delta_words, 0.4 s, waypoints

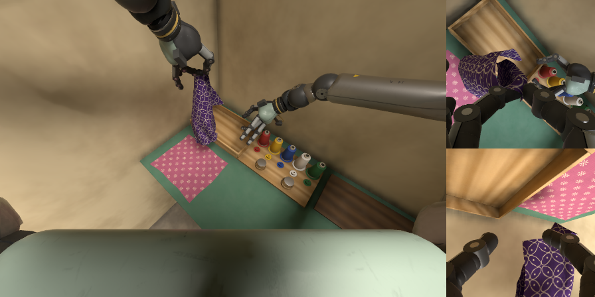R 95 477 463, -70 69 17, -13 10 -99, 46, tips 0 -33 145, 23 102 129, 0 30 147, -23 103 129. L -62 235 430, 31 84 45, 94 -33 -3, 0, tips 0 10 144, 23 -78 145, 0 -4 144, -23 -78 145. Base. Head 0 56. Camera 1456, 0 83 56, 100 0 0

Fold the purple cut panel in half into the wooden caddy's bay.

R right 2 up 2 near 2 ccw 2 tipleft 1 open 1t500499500i500500500m500500500r500500499 L left 2 near 10 tipaway 0t500488495i500499500m500517491r500500500 B500500500
